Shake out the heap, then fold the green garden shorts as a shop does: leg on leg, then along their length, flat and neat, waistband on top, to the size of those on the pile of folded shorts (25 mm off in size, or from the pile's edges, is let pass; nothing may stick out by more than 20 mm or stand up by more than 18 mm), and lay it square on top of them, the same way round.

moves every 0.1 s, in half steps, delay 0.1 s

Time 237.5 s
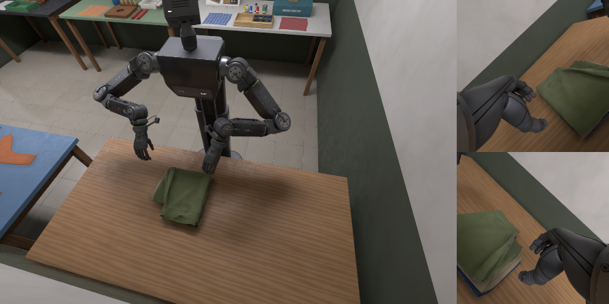C555 R397702389509599494495495400045t513510604i517568605m503568606r490569602l477570592e334672460 L470703370489599500545505589046t516489605i518429605m503431605r489432602l477430592e552686418

Lt530443467i504461479m500451484r497457486l493479490
Lt503446462i502479485m501461480r497463483l492476485
Lt488465475i501492493r498480488l494480485
Lt485483489i501495494m500491492r499492493l496488489
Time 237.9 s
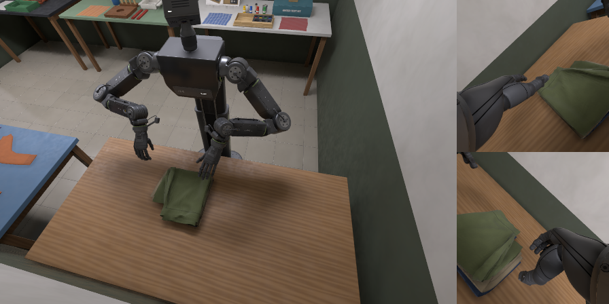C555 R397702389509599494495495400045t513510604i517568605m503568606r490569602l477570592e334672460 L470703370489599500545505589030t559423568i522384586m504377591r486386589l469406580e552686418

Lt492495498r499494494l498494494
Rt500504500i500497500m500497500r500497500l500497500 L500500503t496498499
R505504503497500500500t500506500i500492500m500494500r500492500l500495500 L498508504497498500500t498499500l500499499e503498500
R511512504496500501500i500495500r500495500l500495500 L497518505496498501500e510496505
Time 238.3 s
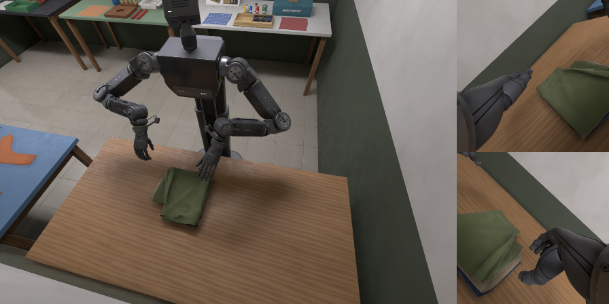C555 R397702389509599494495495400044t513511604i517568605m503567606r490568602l477569592e334672460 L470703370489599500545505589026t548414563i523380581m503371586r485379582l466397572e552686418

R525528505491502502500t500505500i500495500m500494500r500495500l500495500 L495536510489496502500e513498515
R535542504487502503500t500504500i500496500m500495500r500496500l500495500 L492554512483494505500e511510533
R548556506483504505500t500504500 L490574516478492506500e505528551
R553566506480504504500t500501500 L487586519474492507500t500500499e492548573
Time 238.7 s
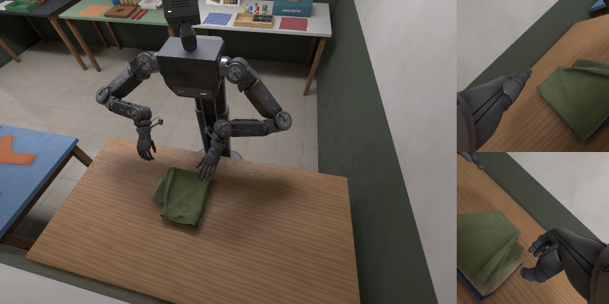C555 R400707389508599490495491401030t513517604i517560606m503560606r490561602l477562592e336676461 L469708371488599494543510590025t547413563i523380581m503371586r485378582l466397571e553686420

R559572507477506504500t500508499i500495499m500497499r500499500 L486594520471492507500
R559572507477506504500t500501500i500498500m500499500 L484596522471492507500
R562572507477504504500i500501500m500501500 L484596522471490507500
R561572505477504504500 L486596520471490507500
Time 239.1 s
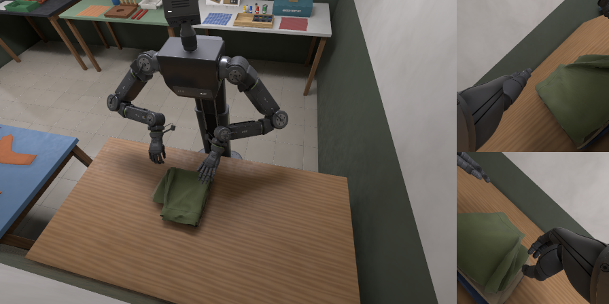C555 R410720389505597477492477403022t513522604i517556605m503557605r490559602l477561592e347691463 L466725373485596476537528589025t547413562i523380581m503371586r485378582l466397571e550696436

R561574505478504506500t500499500m500501500e563556517 L486598520470490505500t499499500
R559572507478506506500e561552515 L484596522470492505500
R553566506478504506500 L486590520473492505500t500500501
R548558506480504504500 L487578519477494504500e449532566
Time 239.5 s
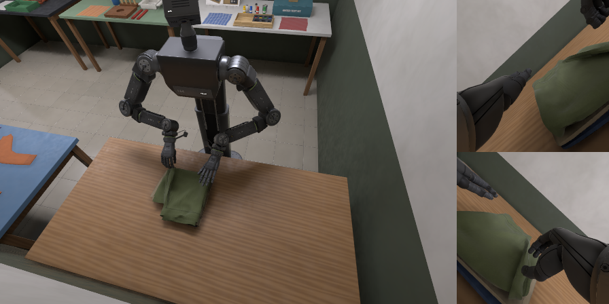C555 R420732389501593465490465407025t513520604i517558605m503558605r490559602l477561592e358700466 L463741376483590460531544585024t546412562i523380581m503371586r485378582l466397571e543703451

R536544505484502503500 L491558514481494503500e459522547
R525530505 L492540509t501500500e470514529
R514514501 L497522505493498501500
R507506502497500500500 Lt500500499
